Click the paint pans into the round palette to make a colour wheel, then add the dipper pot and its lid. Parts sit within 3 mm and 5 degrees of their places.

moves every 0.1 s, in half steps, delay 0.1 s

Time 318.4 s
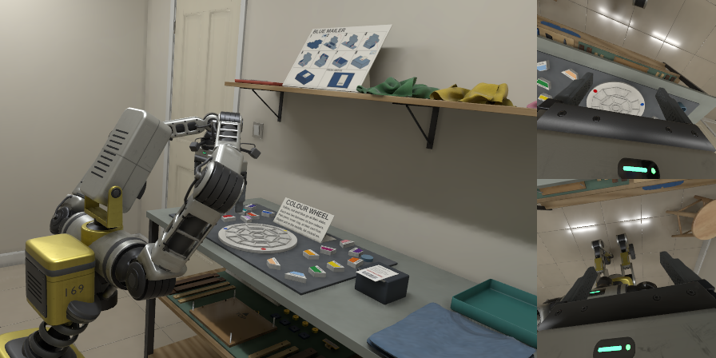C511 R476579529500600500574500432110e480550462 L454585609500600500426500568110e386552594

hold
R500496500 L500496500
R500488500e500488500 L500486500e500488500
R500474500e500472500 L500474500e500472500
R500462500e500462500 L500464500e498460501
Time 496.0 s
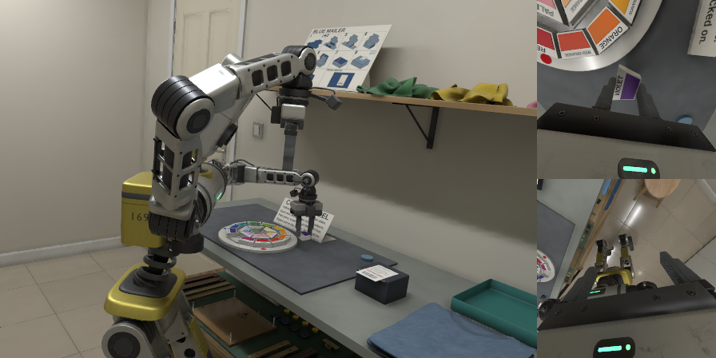C511 R513539481500600500497500400110e466510434 L536631639501600501592499539037e464569660

L383500505498482501500
L379498508498480501500
L378500509498480501500
L378500509498480501500
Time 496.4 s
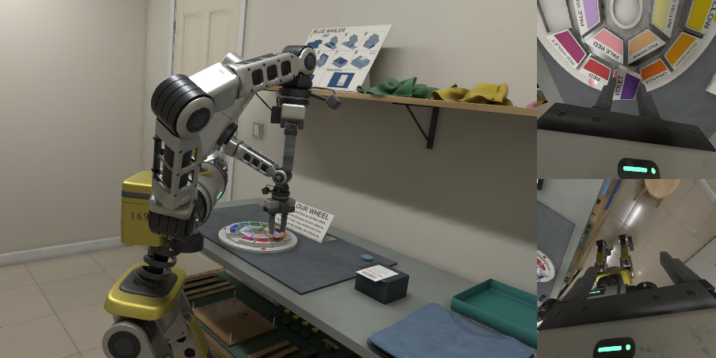C511 R514539481500600500497500400110e466510434 L510631641501600501586499551037e444541652

L381500508500482500500e410446441
L387502506500482500500e412464440
L410506505501486502500
L437506504501490502500
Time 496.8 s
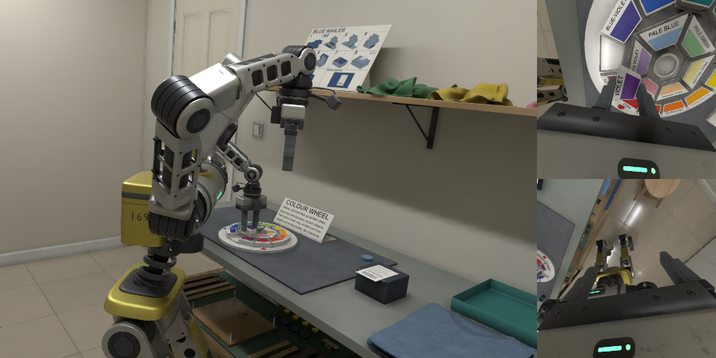C511 R513539481500600500497500400110e466510434 L485632642501600500578499563037e427531640

L466512504
L488520501
L498518501
hold
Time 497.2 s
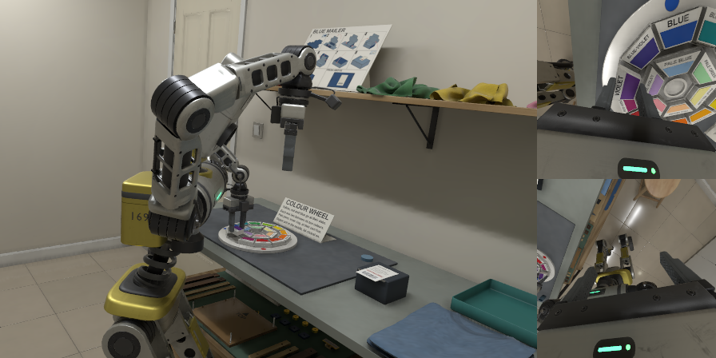C511 R513539481500600500497500400110e466510434 L479635642501600500576499565037e426531639

hold
hold
hold
hold
L501500502
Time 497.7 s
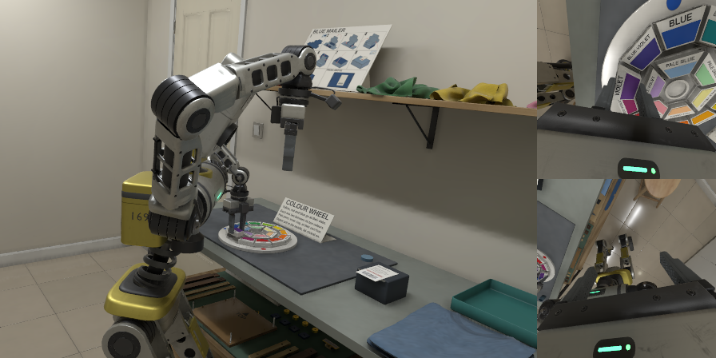C511 R514539481500600500497500400110e466510434 L479635643501600500576499565037e426531639

hold
hold
L502510499
L502520499
L502520499
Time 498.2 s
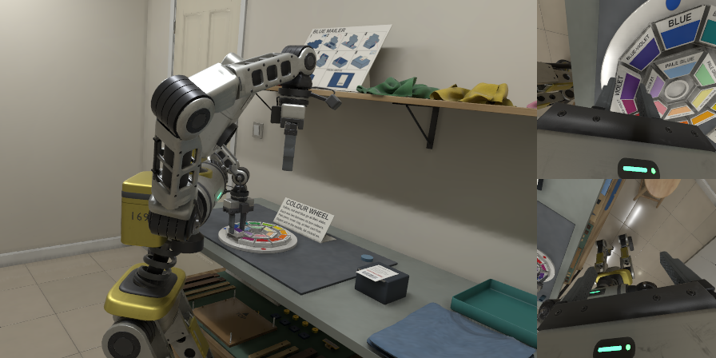C511 R513539481500600500497500400110e466510434 L479637643501600500576499565037e428532640

L500516500
L500518500
L500522500
L500524500
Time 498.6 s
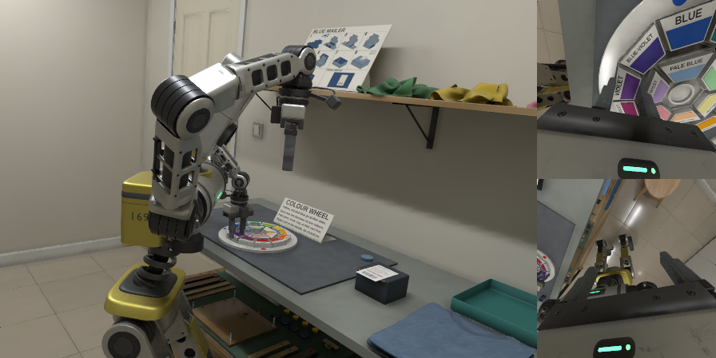C511 R513539481500600500497500400110e466510434 L479640642501600500576499565037e430533642

L501532502
hold
L501530502498500501500
L501514502
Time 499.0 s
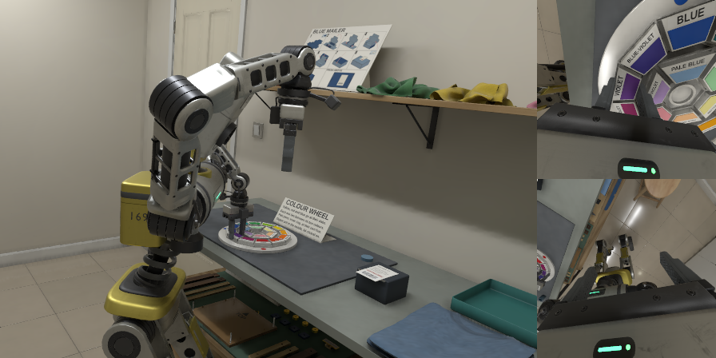C511 R513539480500600500497500400110e466510434 L479641642501600501576499565037e430533643

L501498502
L501494502
hold
hold
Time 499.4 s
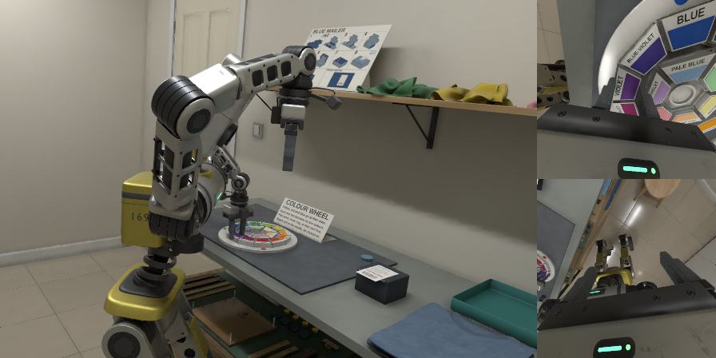C511 R514539481500600500497500400110e466510434 L479641642501600501576499565037e430533642

hold
L501494502498500501510
L501494502498500501509
hold
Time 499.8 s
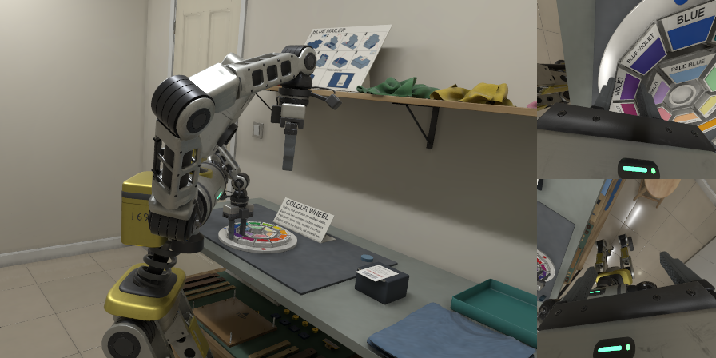C511 R514539481500600500497500400110e466510434 L479640643501600500576499565046e429532642

hold
hold
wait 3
L499502498
hold
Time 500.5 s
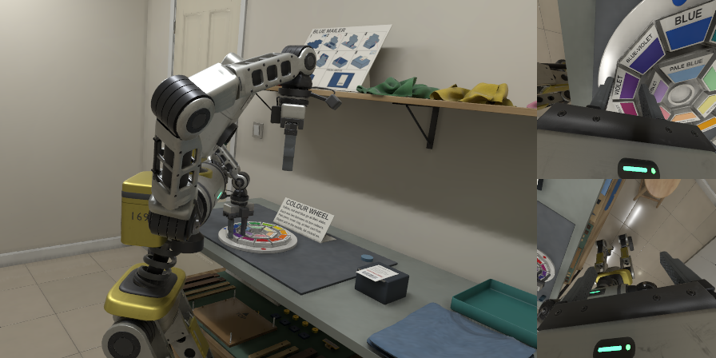C511 R514539481500600500497500400110e466510434 L479640643500600500576500565046e429532642

hold
hold
L500478500
L497460503500498500510
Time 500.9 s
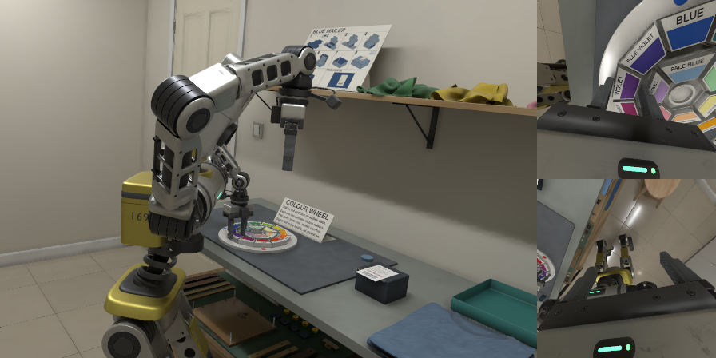C511 R514539481500600500497500400110e466510434 L479638643500600500576500565046e428532641

L482464516502488499500
L469478536502478501500e467492472
L461488568501462502500
L456494592501448502500
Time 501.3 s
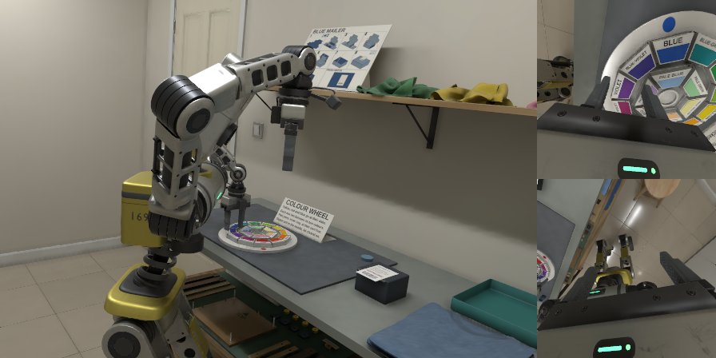C511 R514539481500600500497500400110e466510434 L473633651500600501564500577056e422529635

L447498609501440504500
L438500616501440504500e492516509
L423500616501440504500e488524510
L408500612503440503500e488526510
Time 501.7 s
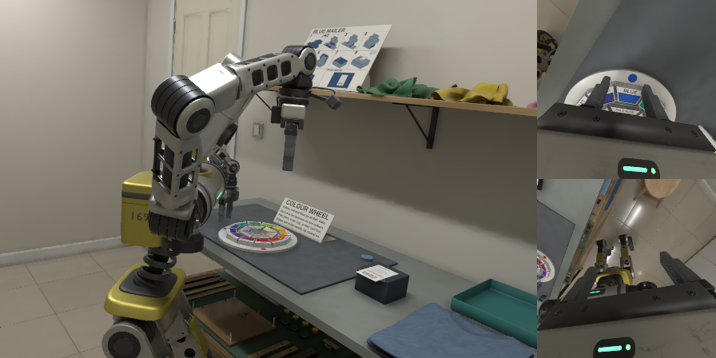C511 R514539481500600500497500400110e466510434 L459632675497600500523501597056e420533636

L393500604501438504500e488526510
L383500592501440504500e489528512
L383500572501442504500e488528510
L390500553501446504500e488526508
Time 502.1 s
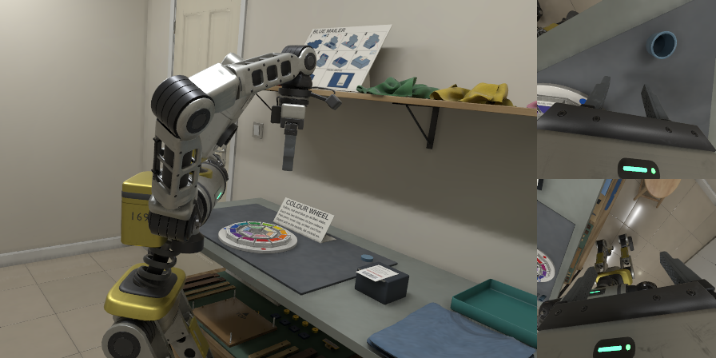C511 R514539481500600500497500400110e466510434 L435632695495600498478501598056e417539638

L416500533501458504500e492520507
L445500518501474504500e495514504
L475500507501488502500
L492500502
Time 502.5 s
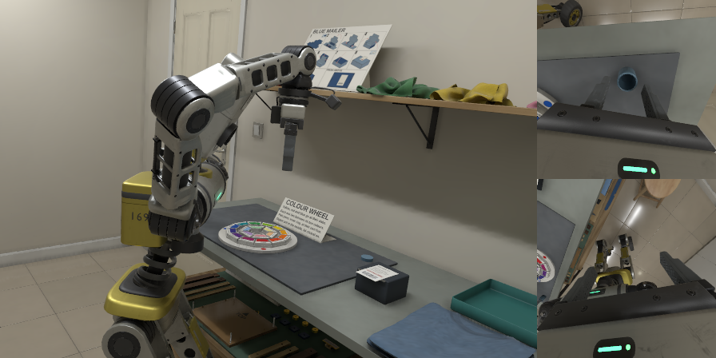C511 R514539481500600500497500400110e466510434 L422632700494600497457500590056e415542639

hold
hold
L502510501
L504518501
L504526501
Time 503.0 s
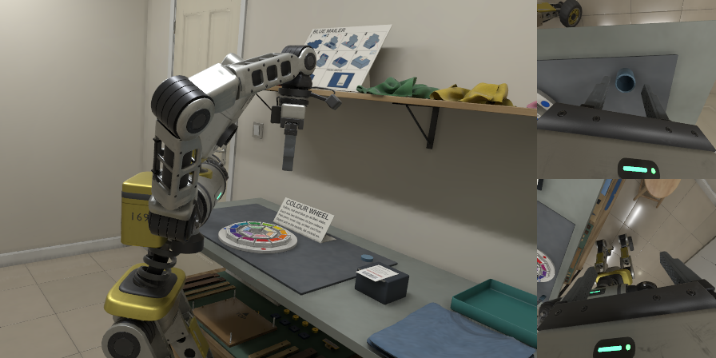C511 R514539481500600500497500400110e466510434 L422634700494600497457500590056e416543640

L502528499
L500524500
L500518500
L500510500
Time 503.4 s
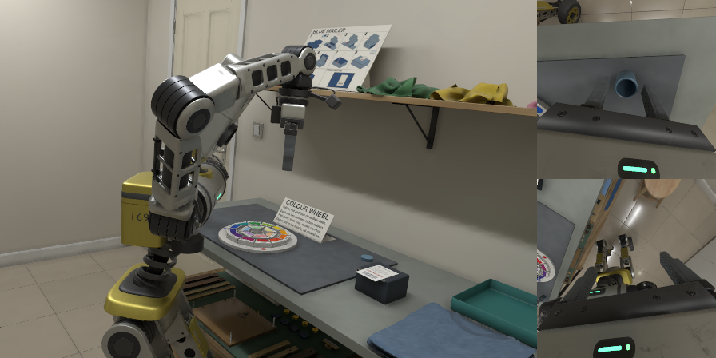C511 R514539481500600500497500400110e466510434 L423639700494600497457500590056e416546641

hold
hold
L500500500500498500460
L500500500498498501460
L500500500498500501460
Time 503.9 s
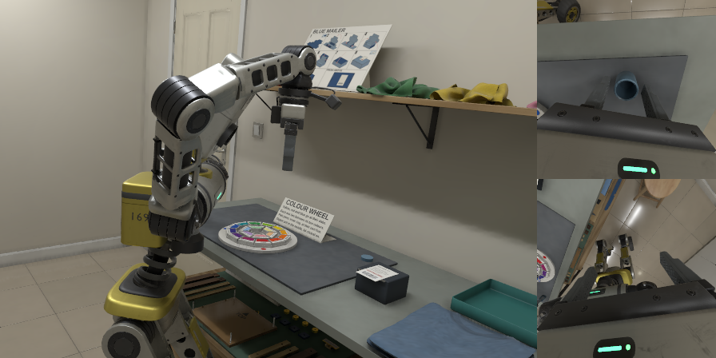C511 R514539481500600500497500400110e466510434 L423640700494600497456500590041e417546642

L500500500500500500490
L500500500500500500490
L500500500500500500490
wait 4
L499476498
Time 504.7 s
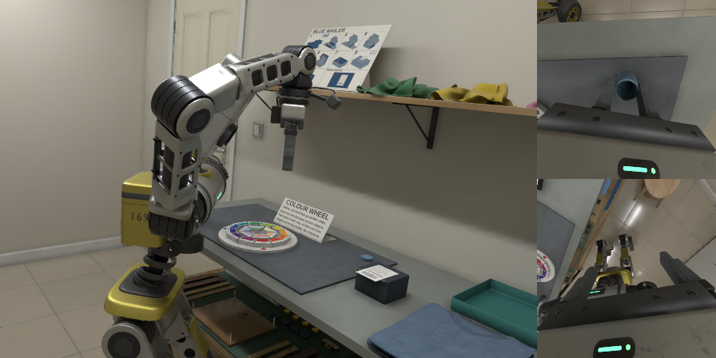C511 R514539481500600500497500400110e466510434 L423640700494600497456500590037e417546642

L504454499500502500500
L520448496500512500500
L545454491500524500500e505470488
L574466476500540500500e506468486
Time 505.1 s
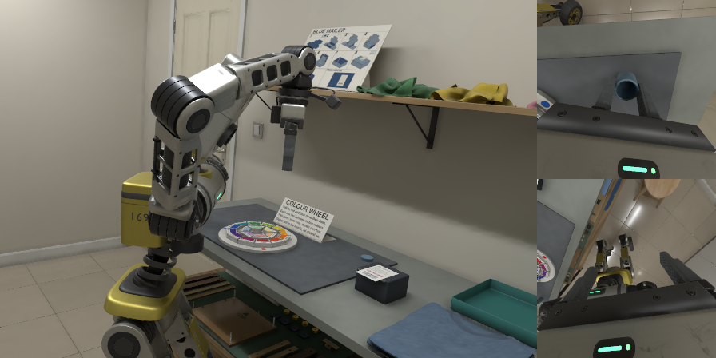C511 R513539481500600500497500400110e466510434 L426631699494600497462500593037e417540639

L594478458500552500500e509468487
L600490442500558500500e511468486
L597498434500562500500e509474489
L598500436499562498500e513484496
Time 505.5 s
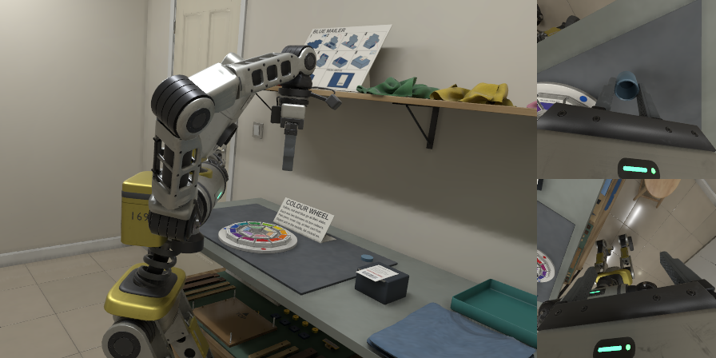C511 R514539481500600500497500400110e466510434 L446627689493600500501500600037e419533636

L602500441498562499500e521490506
L607500444498562501500e526498517
L607500446500562500500
L605502446499562498500
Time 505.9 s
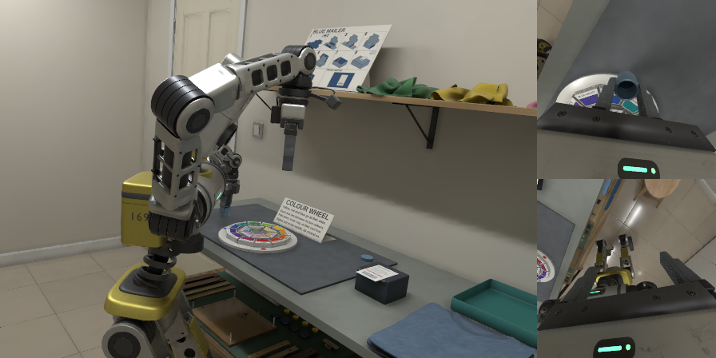C511 R514539481500600500497500400110e466510434 L468627676493600503547500588037e425532639

L603502445499562498500
L601502447499558498500
L592504452500554500500e542530538
L570508463500542500500
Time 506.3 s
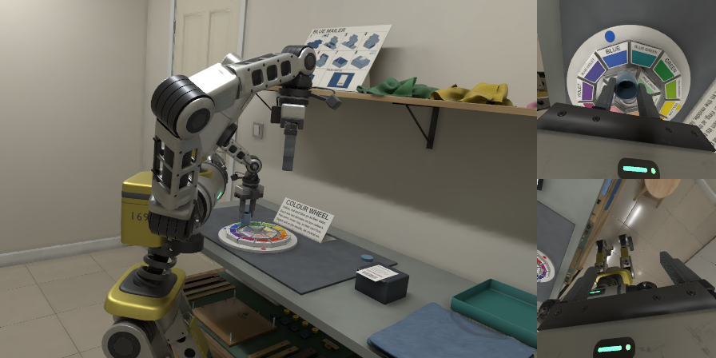C511 R514539481500600500497500400110e466510434 L490627665496600506581500559037e435536646

L548510478499528498500
L524514489
L507520496500504500500
L498514501
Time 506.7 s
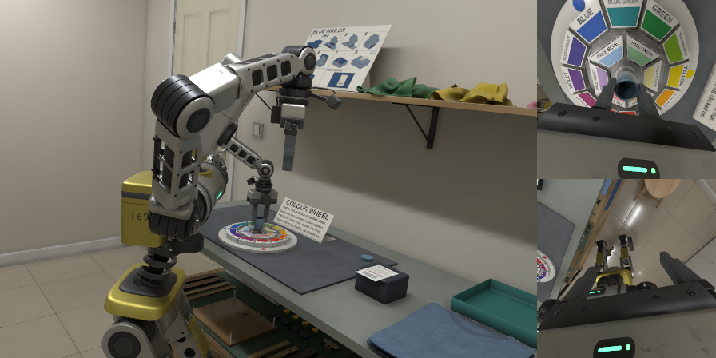C511 R514539481500600500497500400110e466510434 L499630660497600506590500543037e439539650

hold
hold
hold
L500512500
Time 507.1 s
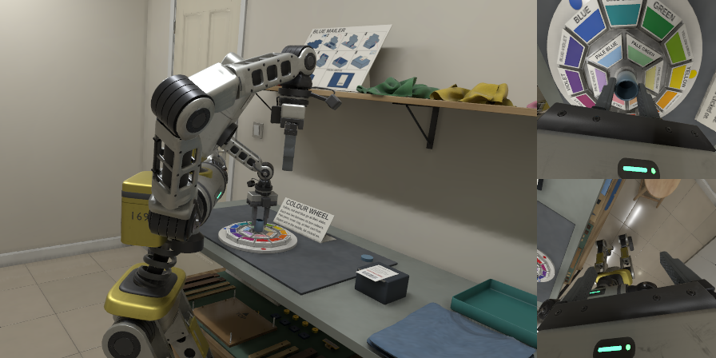C511 R514539481500600500497500400110e466510434 L499631660497600507590500543037e439539650

L502522499
L502522499
L500516500
L498516501
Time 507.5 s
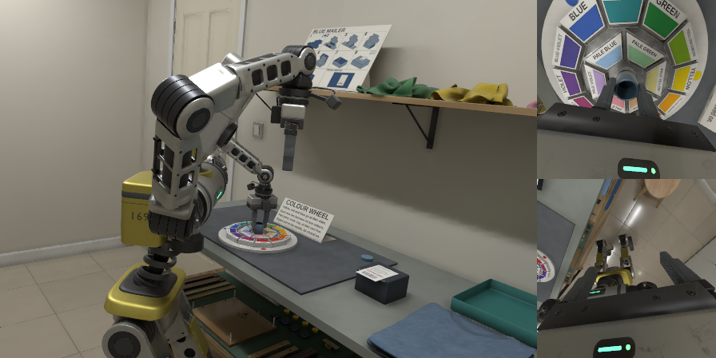C511 R514539481500600500497500400110e466510434 L499635660497600507590500543037e441541651

L500516500
L500508500
L500504500
hold
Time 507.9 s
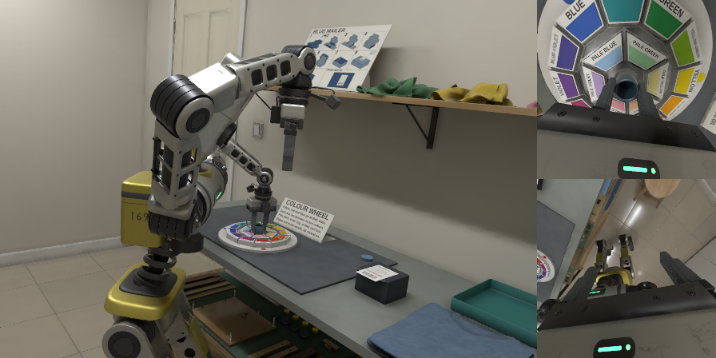C511 R513539481500600500497500400110e466510434 L499636660497600507590500543037e441541651

hold
L500504500498500501514
hold
hold
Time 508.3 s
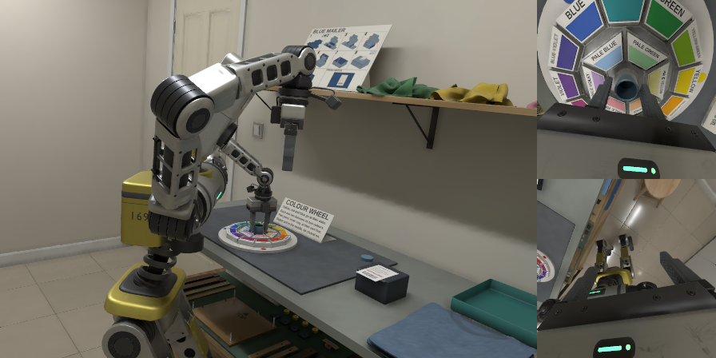C511 R514539481500600500497500400110e466510434 L499637660497600506590501543051e442541652

hold
L500498500
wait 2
L500470500
L504446499502500499513
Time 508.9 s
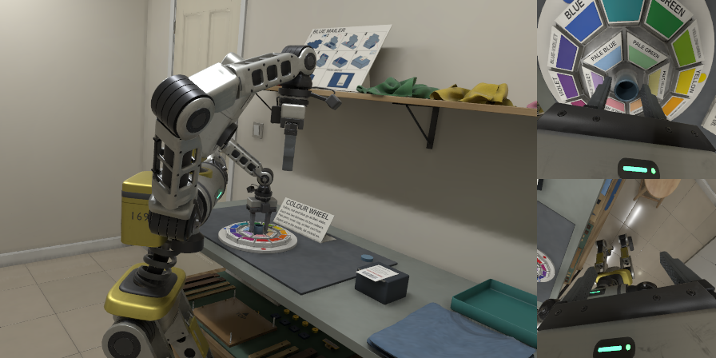C511 R514539481500600500497500400110e466510434 L499634660497600506590500543051e441540651

L523454493502506501500
L548476486502514501500
L580492481505524503500
L605496474507530504500
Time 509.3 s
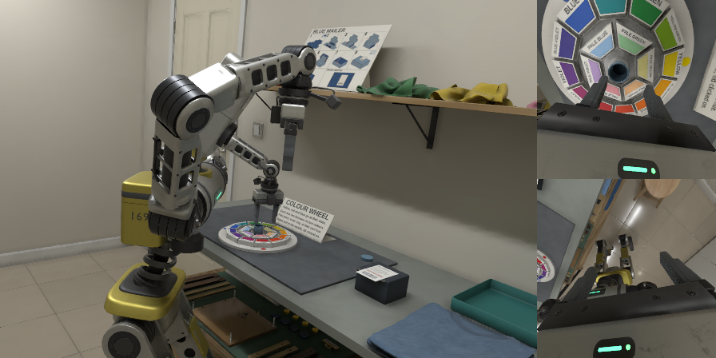C511 R513539481500600500497500400110e466510434 L509627658497600509594500534064e446543653

L614498471509532502500e585602540
L612500471508532500500
L607500473508530500500
L601502475508528500500e598652492
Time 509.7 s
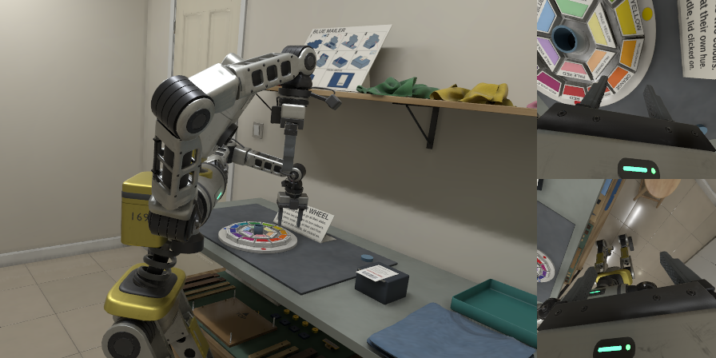C511 R513539481500600500497500400110e466510434 L533627651498599516599500510064e464570660

L605502474508530500500
L618498468510534499500
L623500464510536499500
L627500465512536497500
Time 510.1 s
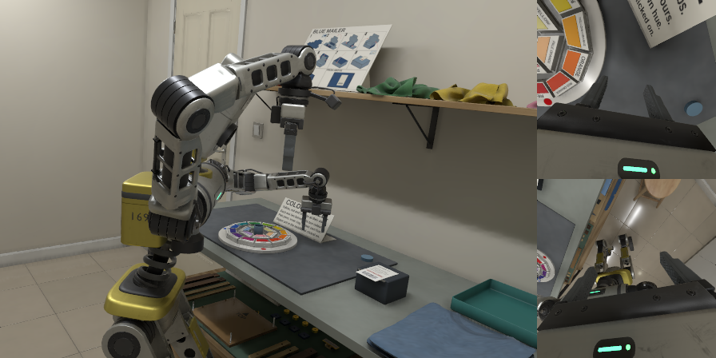C511 R514539481500600500497500400110e466510434 L558627645502598521599501487064e489592650

L628500467511538495500
L628500467511538495500
L626504467511538495500
L622520469509536495500
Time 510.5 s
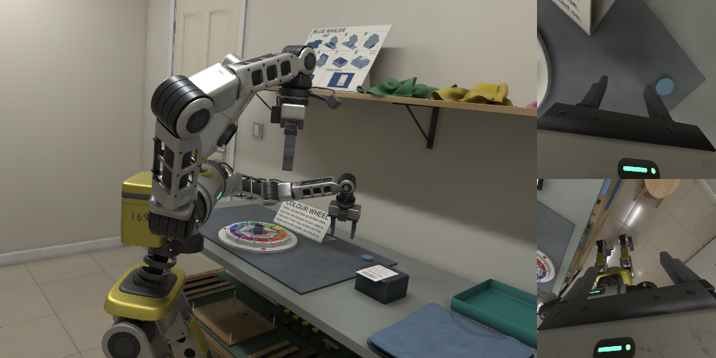C511 R514539481500600500497500400110e466510434 L585628638511596527592501460064e510593635

L609538474508532493500
L582552482507524494500
L553552489505516494500
L526532497
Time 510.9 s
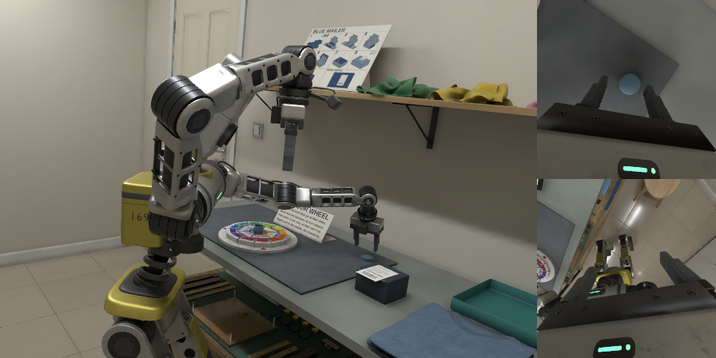C511 R514539481500600500497500400110e466510434 L603638633518594528583501445064e521591620

hold
hold
hold
hold
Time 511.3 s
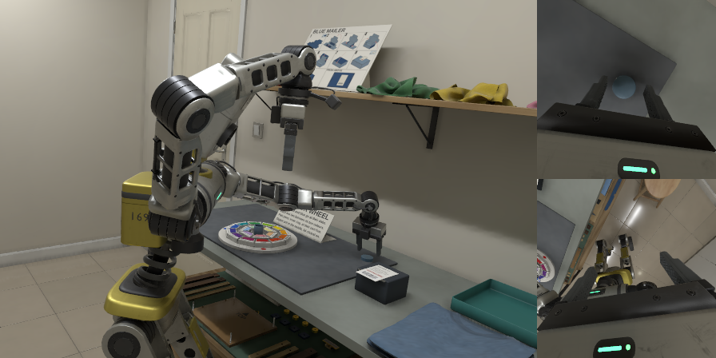C511 R514539481500600500497500400110e466510434 L604639633519594528583500444064e521591620

L498516501
L496530499
L498530499
L500520500
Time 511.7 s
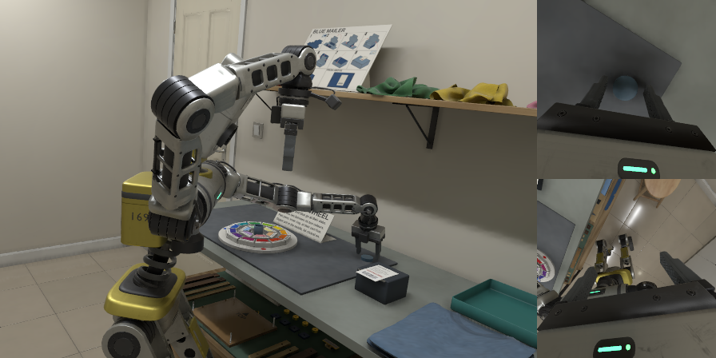C511 R514539481500600500497500400110e466510434 L603644633519594528583500444064e521593620

L500508500
hold
hold
L500500500500500500460
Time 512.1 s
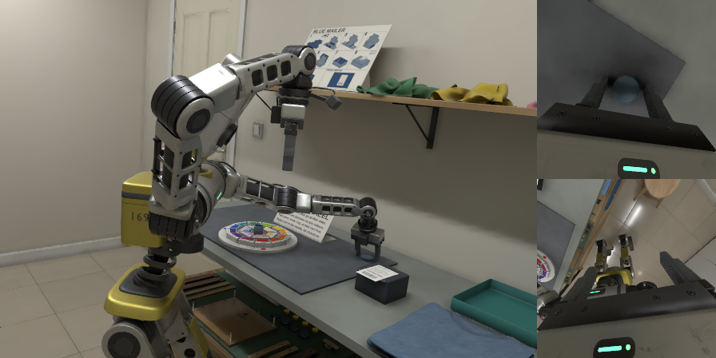C511 R514539481500600500497500400110e466510434 L603645633519594528583500444064e521594620

L500500500500500500460
L500500500500500500460
L500500500500500500490
L500500500500500500490
L500500500500500500490
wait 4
L500478500
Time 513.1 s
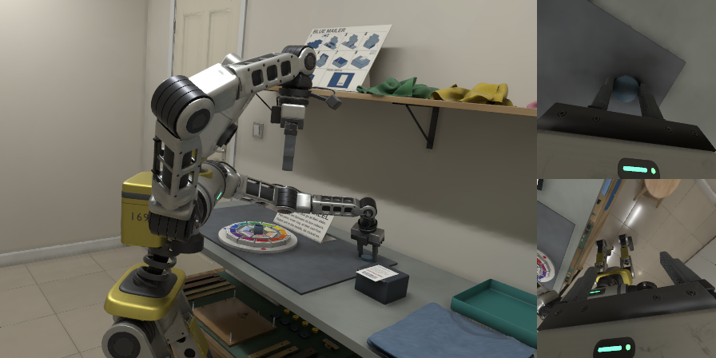C511 R514539481500600500497500400110e466510434 L603645633519594528583500444044e521594620

L496452501
L479426506
L454416513
L423432522
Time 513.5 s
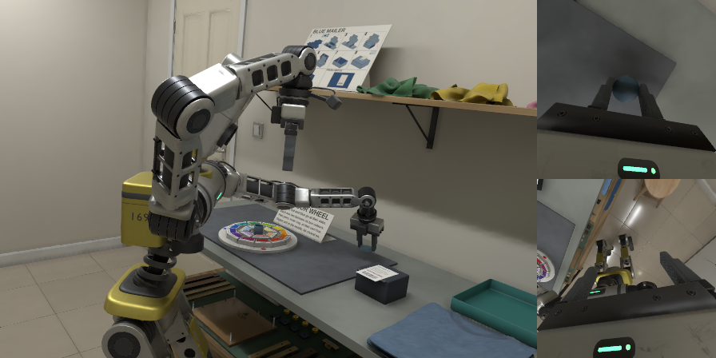C511 R514539481500600500497500400110e466510434 L598630634520594528583500444044e517591627

L398456528
L382478532
L377492534
L375500535
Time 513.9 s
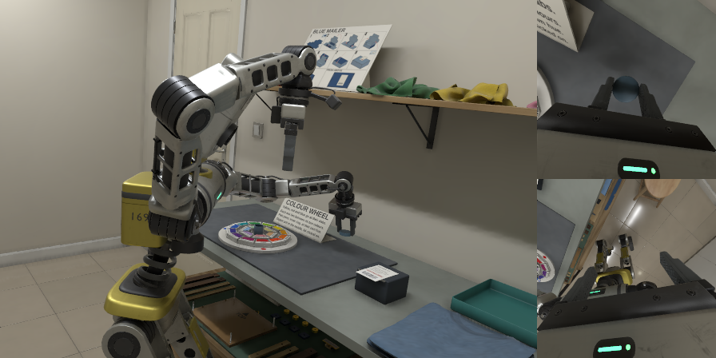C511 R514539481500600500497500400110e466510434 L575624641520594529583500444044e497591646

L375502536
L375504536
L375502535
L376500532
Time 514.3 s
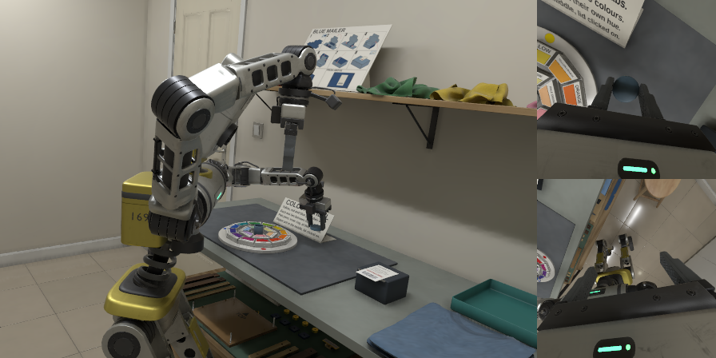C511 R514539481500600500497500400110e466510434 L548624649520594529583500444044e470577659

L378500531
L378502531
L377500534498500501500
L380500533e397410447
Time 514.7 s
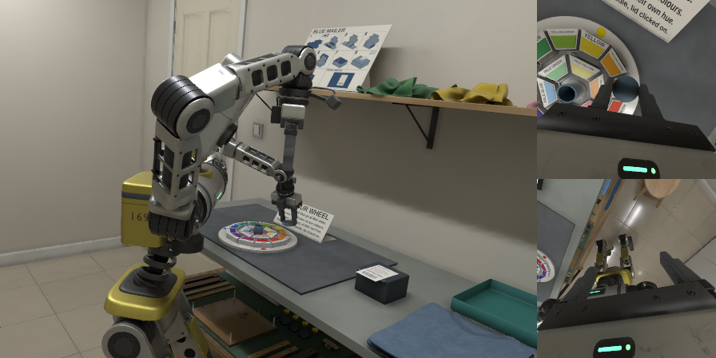C511 R514539481500600500497500400110e466510434 L521624656520594528583500444044e445546654

L386502531e409438445
L411506524
L439508518
L467514510
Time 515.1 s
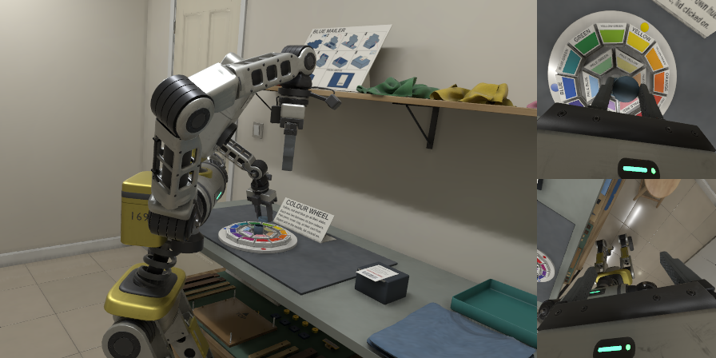C511 R513539481500600500497500400110e466510434 L502626661520594528583499444044e429536644

L488518503
L500516500
hold
hold
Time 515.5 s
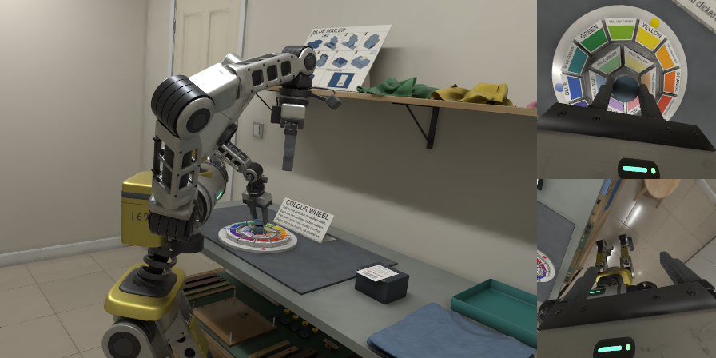C511 R514539481500600500497500400110e466510434 L500628661519594528583500444044e430537645

hold
hold
L501506502
L501512502
L500512500
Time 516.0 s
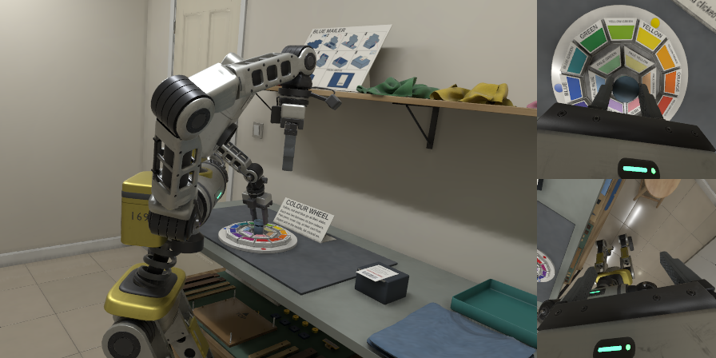C511 R514539481500600500497500400110e466510434 L500630661520594528583500444044e430537645

L498510499
L498510501
L500510500
L500508500
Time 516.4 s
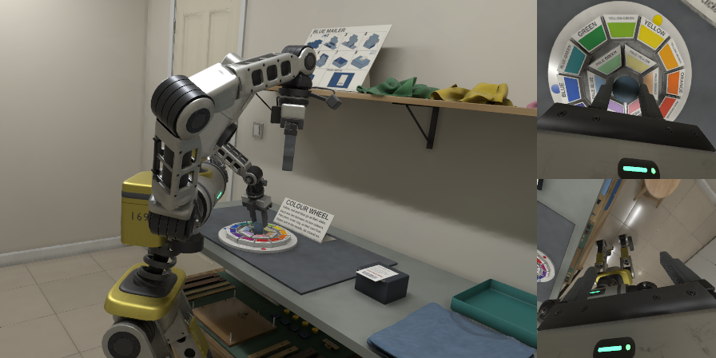C511 R514539481500600500497500400110e466510434 L500632661519594528583500444044e431538646

L500506500
L500504500
hold
hold
L500502500500500500515
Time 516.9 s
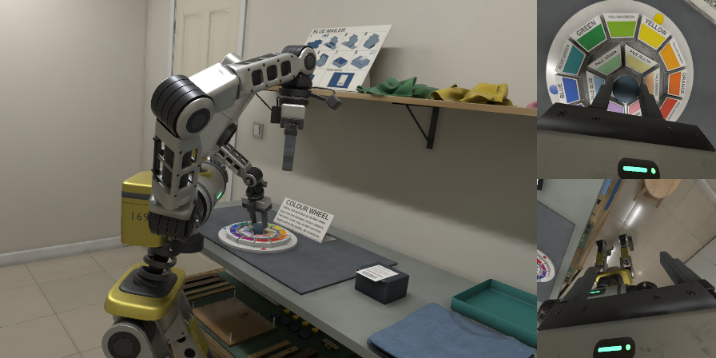C511 R514539481500600500497500400110e466510434 L500633661519594528583500444044e431538646

hold
hold
hold
L500492500495500504500
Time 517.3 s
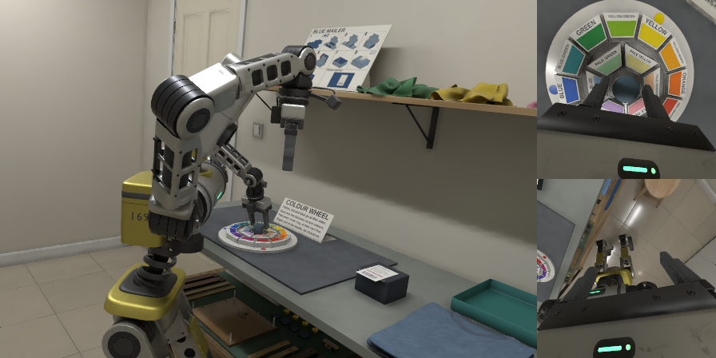C511 R514539481500600500497500400110e466510434 L500633661519594528583500444059e431538647

L500476500486500510500
L498474499473500520500
L494488493458500529500
L497500490460500526460
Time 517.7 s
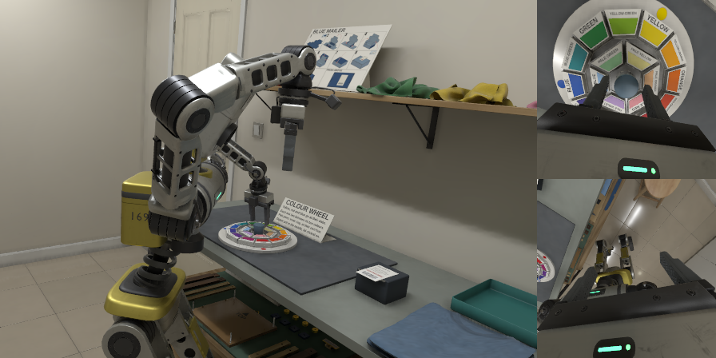C511 R513539481500600500497500400110e466510434 L499629661506599509583501444059e434539648

L500502492479500512460
L499500496495500504460
L498498499500500500475
hold
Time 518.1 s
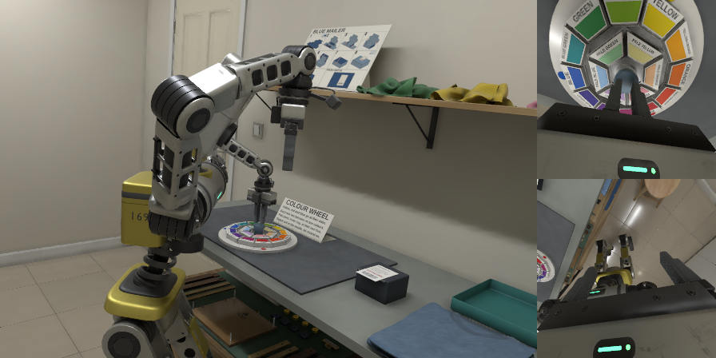C511 R513539481500600500497500400110e466510434 L499629660500600500583500444000e436541650

hold
L500504500
L500510500
L500516500
